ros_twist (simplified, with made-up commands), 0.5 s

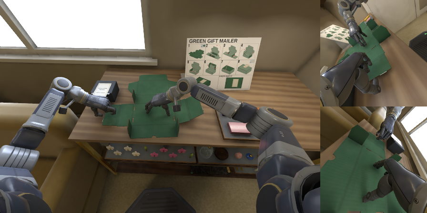R 521 -16 14, 3 4 -100, 23 97 4, 96, tips 16 -11 122, 24 105 124, 6 106 125, -10 41 66, -21 39 60. L 518 254 11, 0 -14 -99, 1 99 -14, 29, tips 16 -17 107, 16 -77 107, 6 -44 75, -9 -40 66, -21 -39 60. Base. Head -3 50. Camera 107 -5 558, 64 -3 -76, -5 -100 0

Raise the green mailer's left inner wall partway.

right_twist: {linear: {x: -0.001, y: 0.000, z: 0.000}, angular: {x: 0.00, y: 0.00, z: 0.00}}
right_gripper: {position: 0.096}
right_thumb: {thumb_x: 0.002, thumb_y: 0.000, thumb_z: 0.000}
right_index: {index_x: 0.000, index_y: 0.000, index_z: 0.000}
right_middle: {middle_x: 0.000, middle_y: 0.000, middle_z: 0.000}
right_ring: {ring_x: 0.000, ring_y: 0.000, ring_z: 0.000}
right_little: {little_x: 0.000, little_y: 0.000, little_z: 0.000}
left_twist: {linear: {x: 0.000, y: -0.016, z: -0.024}, angular: {x: 0.00, y: 0.00, z: 0.00}}
left_gripper: {position: 0.029}
left_thumb: {thumb_x: 0.000, thumb_y: 0.000, thumb_z: 0.000}
left_index: {index_x: 0.000, index_y: 0.000, index_z: 0.000}
left_middle: {middle_x: 0.000, middle_y: 0.000, middle_z: 0.000}
left_ring: {ring_x: 0.000, ring_y: 0.000, ring_z: 0.000}
left_little: {little_x: 0.000, little_y: 0.000, little_z: 0.000}
cmd_vel: {linear: {x: 0.000, y: 0.000}, angular: {z: 0.000}}
head: {pan: 0.00, tilt: 0.00}
